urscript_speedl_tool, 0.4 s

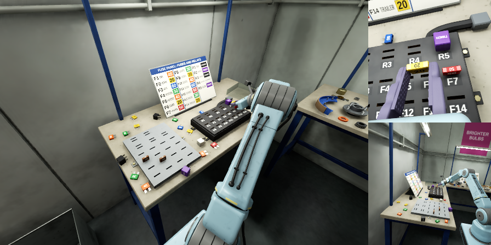R 294 466 771, -54 51 67, 77 -2 64, 28. Base. Head -38 38. Camera 562, 0 62 78, 100 0 0

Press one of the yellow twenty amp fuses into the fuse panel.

speedl(in_tool([-0.005, 0.006, -0.001, -0.02, 0.04, 0.06]), a=5)
rq_move(255)
set_base([0.000, 0.000, 0.000])
set_head([0.00, 0.00])
